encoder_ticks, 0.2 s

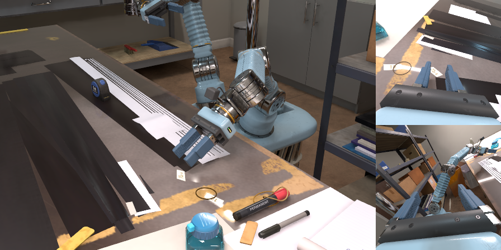R joints -50 -8 -38 107 61 88 103, 321 -59 213, -25 96 -7, 92 22 -31, 94. L joints 14 37 -47 45 61 55 118, 682 601 46, 84 2 -54, 3 -100 0, 38. Torso joints 255. Camera 1118 1307 528, -48 -76 -44, -84 54 -2
1474,1955,1613,3266,2747,3051,3216,94,2203,2470,1519,2565,2748,2671,3389,38,255

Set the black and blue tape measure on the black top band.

1474,1955,1613,3266,2747,3051,3216,94,2105,2381,1466,2663,2662,2679,3422,65,255
